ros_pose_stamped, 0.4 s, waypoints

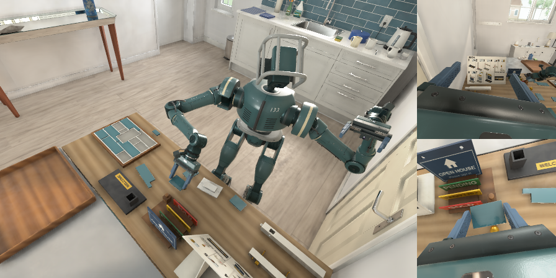R 591 -201 115, 59 -12 -80, -21 -98 -1, 72. L 323 380 455, 95 -32 -7, -33 -93 -18, 110. Base. Camera 1057 99 936, -66 -26 -70, -45 89 9
right_pose: {position: {x: 0.5911, y: -0.2009, z: 0.1152}, orientation: {x: 0.944, y: -0.101, z: 0.313, w: 0.029}}
right_gripper: {position: 0.0721}
left_pose: {position: {x: 0.3233, y: 0.3801, z: 0.4552}, orientation: {x: 0.708, y: -0.183, z: 0.680, w: 0.049}}
left_gripper: {position: 0.1100}
base: {forward: 0.0000, left: 0.0000, turn_left: 0.000}

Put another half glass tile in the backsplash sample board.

right_pose: {position: {x: 0.5752, y: -0.3456, z: 0.1190}, orientation: {x: 0.943, y: -0.115, z: 0.311, w: 0.036}}
right_gripper: {position: 0.0633}
left_pose: {position: {x: 0.3232, y: 0.3800, z: 0.4553}, orientation: {x: 0.708, y: -0.183, z: 0.680, w: 0.048}}
base: {forward: 0.0000, left: 0.0001, turn_left: 0.000}
